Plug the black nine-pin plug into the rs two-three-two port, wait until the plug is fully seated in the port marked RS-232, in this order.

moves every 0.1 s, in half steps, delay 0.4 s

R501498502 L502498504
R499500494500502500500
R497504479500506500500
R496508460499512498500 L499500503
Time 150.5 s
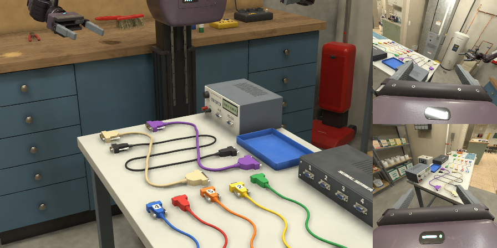C521 R421577634578529444444491417110e393496712 L563555663429507430431476568110e620570786

R493510440501518497497
R492512423500524496500
R490514408500528496496
R488514398500530496500
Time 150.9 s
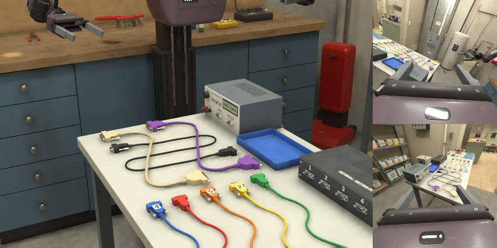C521 R420577630576529442442491419110e392497711 L564555663429507430431476568110e620569786

R488512394502534495496
R490508393502536495500
R491506395502536495494
R488504398502536495500
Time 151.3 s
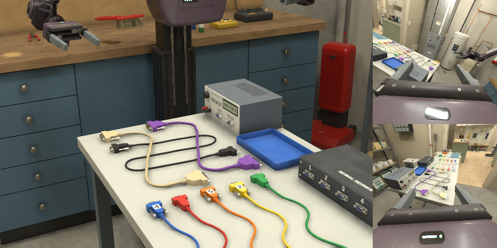C521 R419581611565527429428494431103e389502707 L563555663429507430431476568110e620570786

R488500403502538495495
R488498409503538492500
R489498415503538492494
R489496422506538493500
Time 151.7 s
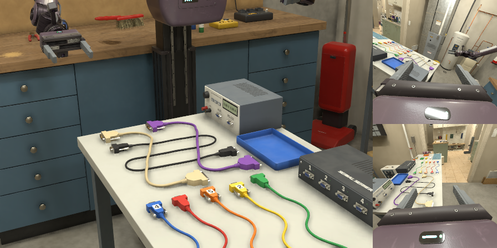C521 R416583587546526415412499452093e385511701 L563555663429507430431476568110e620569786

R488494429506536493495
R490494437505536491500
R491496445507536490495
R492496451508536492500
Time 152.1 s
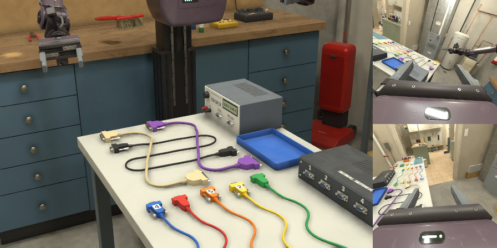C521 R414583566522526406402505479082e383522694 L563555662429507430431476568110e620569786

R494496457509536491495
R497500464510534489500
R501500469510534489497
R507500475511534491500
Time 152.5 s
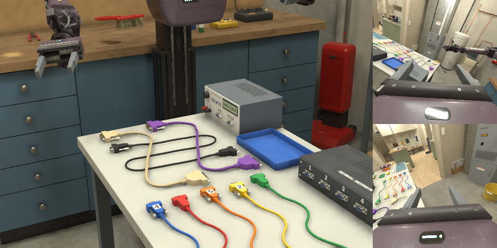C521 R411583552498530404401512506072e383539688 L563555662429507430431476568110e620569786

R510500483511534491497
R514504487511532491500
R518506492513532490500
R523506498515532489500
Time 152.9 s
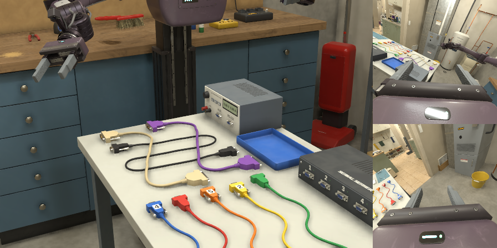C521 R411583543476538411407518533064e391560678 L563555662429507430431476568110e620569786

R528506505515532489500
R535506511517532490500
R543506514517530490500
R550504519517530490500
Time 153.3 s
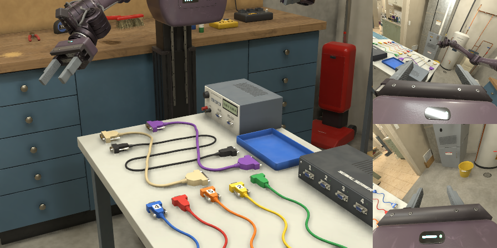C521 R414585540458550424420521557061e405569666 L563555662429507430431476568110e620569786

R556504523519528489500
R565504528521528488500
R574502533522528490500
R573500536519524494500
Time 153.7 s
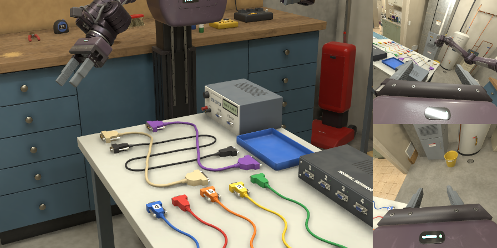C521 R422587541447563443438517577061e421570657 L563555662429507430431476568110e620569786

R566496534517518495500
R550496528514514496500
R534496522509510496500
R519498513
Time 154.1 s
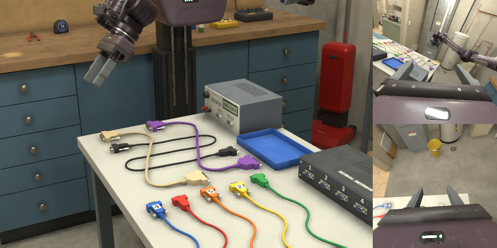C521 R438588547443575466457508590061e438565650 L563555662429507430431476568110e620569786

R508500508
R498500505500500500500
hold
hold
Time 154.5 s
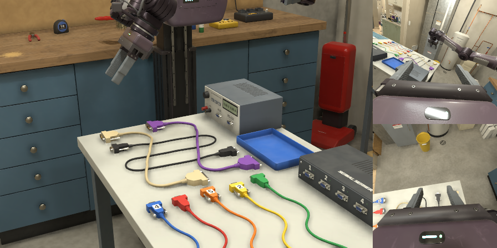C521 R448588552442579479466500594061e449560648 L564555663429507430431476568110e620569786

hold
hold
R499498507
R497498508
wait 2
